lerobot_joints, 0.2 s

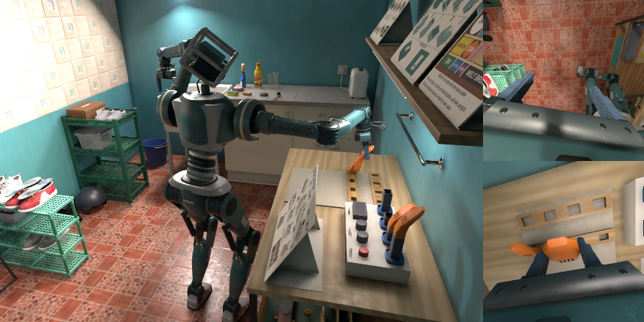R joints 40 86 -37 77 -105 87 64, 389 -651 199, 6 -20 -98, -96 -27 0, 53. L joints 147 -10 110 101 35 78 106, 314 475 412, 0 0 -100, 0 -100 0, 110. Torso joints 393. Base. Camera -1168 -870 870, 78 46 -43, 49 -87 -3
{"right_j1.pos": 40.1, "right_j2.pos": 85.6, "right_j3.pos": -36.8, "right_j4.pos": 77.2, "right_j5.pos": -104.7, "right_j6.pos": 87.2, "right_j7.pos": 64.4, "right_grip.pos": 48, "left_j1.pos": 147.4, "left_j2.pos": -10.4, "left_j3.pos": 110.0, "left_j4.pos": 101.4, "left_j5.pos": 34.7, "left_j6.pos": 78.2, "left_j7.pos": 105.8, "left_grip.pos": 100, "t1.pos": 393.4, "forward.pos": 0.0, "left.pos": 0.0, "turn_left.pos": 0.0}

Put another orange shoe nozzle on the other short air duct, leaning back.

{"right_j1.pos": 37.2, "right_j2.pos": 97.0, "right_j3.pos": -42.4, "right_j4.pos": 80.1, "right_j5.pos": -94.4, "right_j6.pos": 79.8, "right_j7.pos": 61.4, "right_grip.pos": 39, "left_j1.pos": 147.4, "left_j2.pos": -10.4, "left_j3.pos": 110.0, "left_j4.pos": 101.4, "left_j5.pos": 34.7, "left_j6.pos": 78.2, "left_j7.pos": 105.7, "left_grip.pos": 100, "t1.pos": 393.6, "forward.pos": -0.1, "left.pos": 0.0, "turn_left.pos": 0.0}
